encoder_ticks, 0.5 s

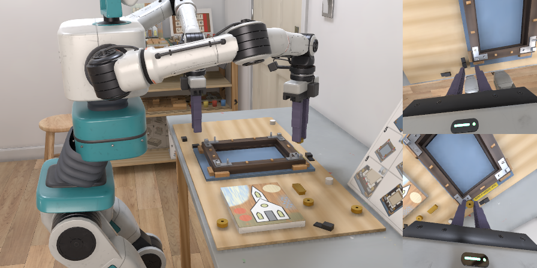R joints 103 16 -111 66 -71 80 96, 563 -107 878, 0 -1 -100, 76 65 -1, 23. L joints 115 28 -112 129 -79 69 90, 306 87 869, 0 0 -100, -8 -100 0, 32. Torso joints 296. Base. Camera 18 -1316 1350, 20 92 -33, 98 -22 -3
3223,2228,786,2803,1238,2961,3137,23,3352,2367,773,3515,1155,2832,3072,32,296,0,0,2048

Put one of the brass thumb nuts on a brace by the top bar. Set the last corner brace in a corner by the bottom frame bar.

3198,2019,820,2675,1252,2981,3173,0,3403,2388,726,3562,1165,2796,3668,32,295,0,0,2048
